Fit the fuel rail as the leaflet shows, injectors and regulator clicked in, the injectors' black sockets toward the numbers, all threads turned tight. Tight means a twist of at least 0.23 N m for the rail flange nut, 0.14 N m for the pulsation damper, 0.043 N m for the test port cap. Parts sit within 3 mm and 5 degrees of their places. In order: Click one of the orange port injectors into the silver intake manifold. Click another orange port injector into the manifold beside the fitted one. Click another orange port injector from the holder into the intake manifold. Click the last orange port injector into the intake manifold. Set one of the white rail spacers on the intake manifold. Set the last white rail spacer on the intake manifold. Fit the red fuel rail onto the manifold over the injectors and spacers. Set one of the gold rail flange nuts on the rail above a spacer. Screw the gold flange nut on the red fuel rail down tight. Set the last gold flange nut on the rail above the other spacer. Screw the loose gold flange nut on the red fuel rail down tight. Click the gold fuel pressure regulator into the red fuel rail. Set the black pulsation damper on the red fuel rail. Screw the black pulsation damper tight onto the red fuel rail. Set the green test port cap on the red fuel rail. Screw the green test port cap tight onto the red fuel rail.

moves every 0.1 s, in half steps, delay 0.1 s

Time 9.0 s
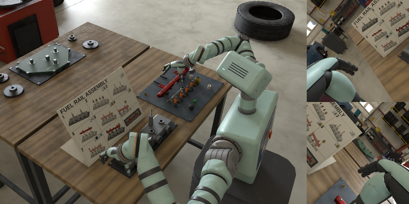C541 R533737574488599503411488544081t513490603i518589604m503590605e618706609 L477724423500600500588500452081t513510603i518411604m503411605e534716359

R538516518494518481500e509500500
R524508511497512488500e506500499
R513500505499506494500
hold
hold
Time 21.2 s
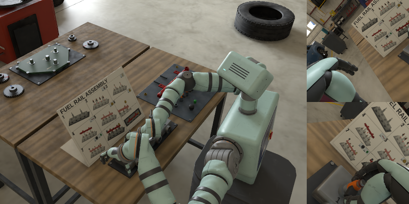C541 R486769482499600498417500556027t513517604i520556604m504556604e543712534 L478724423500600500588500452081t513510603i518411604m503411605e534716359

Re501506497
hold
hold
R503508501500500500500t502523494i498489498m500490497
R503498501t500508498i499496499m500496499
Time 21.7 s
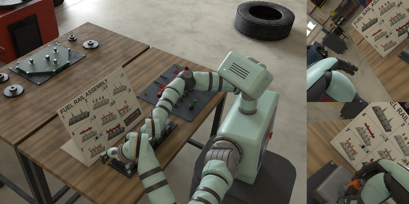C541 R486769482499600498417500556026t513518604i521557605m504557604e544711534 L478724423500600500588500452081t513510603i518411604m503411605e534716359

R503498501498502501500t500499500i500500499m500500499
Rt500499500i500501500m500501500
R504498500501500502500t500499500i500502500m500502500
Rt501499500i500502500m500503500
R504496500t501497500i500503500m500504500
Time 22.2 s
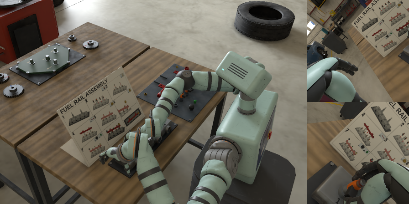C541 R486769482498600498418500557032t513515604i521560605m504559605e544711534 L477724423500600500588500452081t513510603i518411604m503411605e534716359

R503490501t500492500i500510500m501510500
R503480503i500511500m501511500
R503470503i500508500
R503462501m501504500
R506448504i499501501
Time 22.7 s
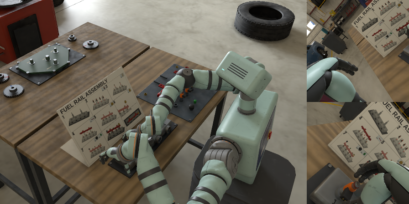C541 R486765482498600498418500557051t513508604i521571605m505571605e544708534 L477724423500600500588500452081t513510603i518411604m503411605e534716359

R510436513m500500501
R521430532
R533430556
R544446572501500497500
R552466584
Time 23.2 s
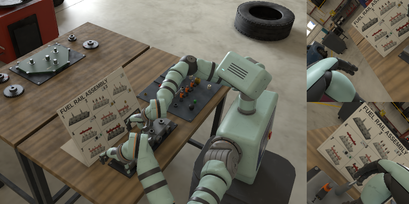C541 R491748491498600498418499557052t513507604i520571606m505571605e546697543 L477724423500600500588500452081t513510603i518411604m503411605e534716359

R553482588
R554494590502500499500e535496590
R554502590
R554508590501500497500
R554514590
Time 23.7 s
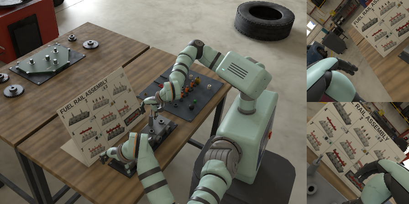C541 R505745515498600498417499556052t513507604i520571606m505571605e556692568 L477724423500600500588500452081t513510603i518411604m503411605e534716359

R554516590
R554518590501500497500e562524578
R554522590
R554524590502498499500
R553524588
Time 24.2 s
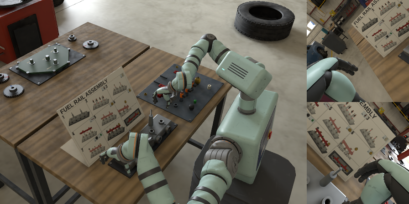C541 R519751539499600499417500556052t513507604i520571606m505571605e573696590 L477724423500600500588500452081t513510603i518411604m503411605e534716359

R553524586
R553526586
R553528586501500497500
R552528584
R552528584502500499500
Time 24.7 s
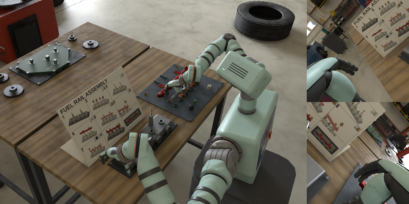C541 R533759563499600499417500555052t513507604i520571606m505571605e600703606 L477724423500600500588500452081t513510603i518411604m503411605e534716359

R552530584
R548530580
R545530574502500499500
R539528564
R530524550
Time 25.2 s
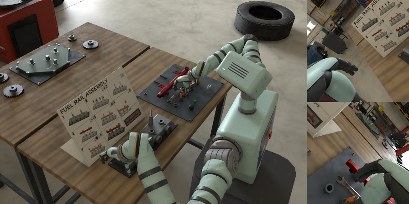C541 R546768585500600500416500555052t513507604i520571606m505571605e628704608 L478724423500600500588500452081t513510603i518411604m503411605e534716359

R521524532
R512526519
R508526508
R503524501
R502518499
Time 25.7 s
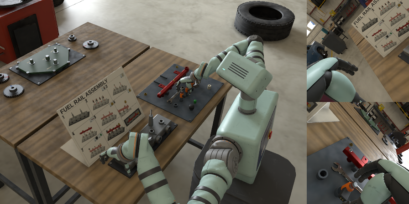C541 R550775592500600500416500555052t513507604i520571606m505571605e635705607 L477724423500600500588500452081t513510603i518411604m503411605e534716359

R502514499
R502512499
R502508499
R502504499
hold
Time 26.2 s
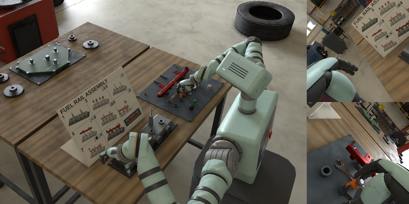C541 R550779592500600500416500555052t513507604i520571606m505571605e633707608 L477724423500600500588500452081t513510603i518411604m503411605e534716359

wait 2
R502496499t500506501i500496500m500495500
hold
R500496500t500506500i500496500m500495500
Rt500504500i500495500m500495500
Rt500503500i500495500m500495500
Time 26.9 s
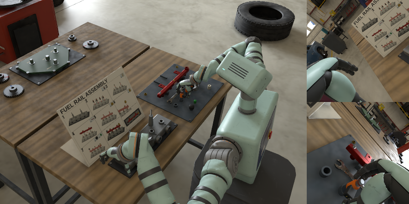C541 R550779592500600500416500555042t513512605i520568606m505567606e633708608 L477724423500600500588500452081t513510603i518411604m503411605e534716359

Rt500504500i500495500m500495500
Rt500504500i500494500m500494500
Rt500504500i500494500m500494500
Rt499500500i500494500m500494500
Rt500506499i500497499m500498499
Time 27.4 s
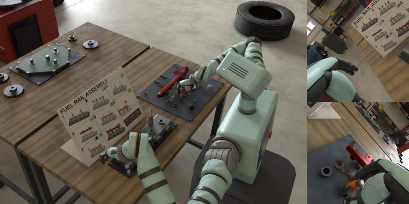C541 R550779592500600500416500555031t513516605i520560606m505559606e633708608 L477724423500600500588500452081t513510603i518411604m503411605e534716359

Rt501514497i500496498m500496498
Rt502520495i499494498m500494497
Rt501517496i499493498
Rt501517496i499491498m500491497
hold
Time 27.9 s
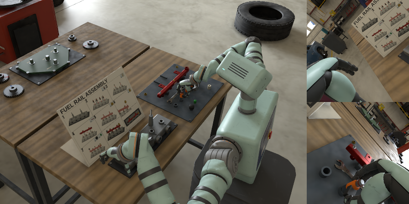C541 R550779592500600500416500555028t513518604i520559605m505558605e633708608 L477724423500600500588500452081t513510603i518411604m503411605e534716359

hold
R502492499
R502486499
R502480499
R501476497
